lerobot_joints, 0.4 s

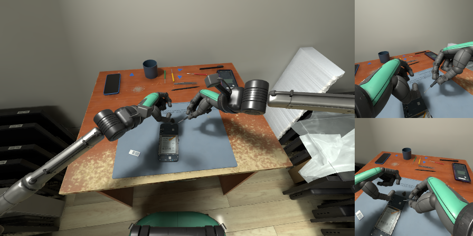R joints 96 57 -107 123 48 -36 96, 466 -44 862, -10 57 -82, 99 5 -9, 1, tips 14 35 124, 21 51 124, 4 51 123, -9 33 67, -19 34 62. L joints 22 42 -38 123 23 -38 65, 486 23 852, 18 -66 -73, -96 3 -26, 11, tips 17 -29 106, 18 -65 108, 7 -44 74, -10 -40 66, -21 -39 60. Torso joints 217. Base. Head 0 44. Camera 148 0 1258, 60 0 -80, 0 -100 0
{"right_j1.pos": 95.8, "right_j2.pos": 57.4, "right_j3.pos": -106.5, "right_j4.pos": 123.1, "right_j5.pos": 48.1, "right_j6.pos": -36.5, "right_j7.pos": 96.4, "right_grip.pos": 1, "right_thumb_x.pos": 14.0, "right_thumb_y.pos": 35.4, "right_thumb_z.pos": 124.3, "right_index_x.pos": 21.1, "right_index_y.pos": 51.3, "right_index_z.pos": 123.9, "right_middle_x.pos": 4.0, "right_middle_y.pos": 51.4, "right_middle_z.pos": 122.8, "right_ring_x.pos": -8.7, "right_ring_y.pos": 32.8, "right_ring_z.pos": 67.2, "right_little_x.pos": -19.5, "right_little_y.pos": 33.8, "right_little_z.pos": 62.2, "left_j1.pos": 21.8, "left_j2.pos": 42.1, "left_j3.pos": -38.4, "left_j4.pos": 122.7, "left_j5.pos": 22.5, "left_j6.pos": -38.2, "left_j7.pos": 64.8, "left_grip.pos": 11, "left_thumb_x.pos": 17.4, "left_thumb_y.pos": -28.6, "left_thumb_z.pos": 106.3, "left_index_x.pos": 17.8, "left_index_y.pos": -64.8, "left_index_z.pos": 107.8, "left_middle_x.pos": 6.5, "left_middle_y.pos": -43.6, "left_middle_z.pos": 74.0, "left_ring_x.pos": -9.6, "left_ring_y.pos": -40.0, "left_ring_z.pos": 65.9, "left_little_x.pos": -20.9, "left_little_y.pos": -39.2, "left_little_z.pos": 59.7, "t1.pos": 217.0, "forward.pos": 0.0, "left.pos": 0.0, "turn_left.pos": 0.0, "pan.pos": 0.1, "tilt.pos": 43.9}

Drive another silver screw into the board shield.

{"right_j1.pos": 93.1, "right_j2.pos": 63.3, "right_j3.pos": -108.0, "right_j4.pos": 122.2, "right_j5.pos": 49.1, "right_j6.pos": -23.0, "right_j7.pos": 92.4, "right_grip.pos": 0, "right_thumb_x.pos": 13.2, "right_thumb_y.pos": 39.7, "right_thumb_z.pos": 123.2, "right_index_x.pos": 21.1, "right_index_y.pos": 51.3, "right_index_z.pos": 123.9, "right_middle_x.pos": 4.3, "right_middle_y.pos": 48.3, "right_middle_z.pos": 121.3, "right_ring_x.pos": -8.8, "right_ring_y.pos": 32.0, "right_ring_z.pos": 67.8, "right_little_x.pos": -19.0, "right_little_y.pos": 33.4, "right_little_z.pos": 62.5, "left_j1.pos": 21.7, "left_j2.pos": 36.9, "left_j3.pos": -40.2, "left_j4.pos": 121.3, "left_j5.pos": 31.4, "left_j6.pos": -42.0, "left_j7.pos": 71.1, "left_grip.pos": 12, "left_thumb_x.pos": 17.3, "left_thumb_y.pos": -28.0, "left_thumb_z.pos": 106.5, "left_index_x.pos": 18.0, "left_index_y.pos": -64.7, "left_index_z.pos": 107.8, "left_middle_x.pos": 6.5, "left_middle_y.pos": -43.7, "left_middle_z.pos": 74.2, "left_ring_x.pos": -9.6, "left_ring_y.pos": -40.0, "left_ring_z.pos": 65.8, "left_little_x.pos": -20.6, "left_little_y.pos": -39.3, "left_little_z.pos": 59.8, "t1.pos": 217.3, "forward.pos": 0.0, "left.pos": 0.0, "turn_left.pos": 0.0, "pan.pos": 0.2, "tilt.pos": 43.9}
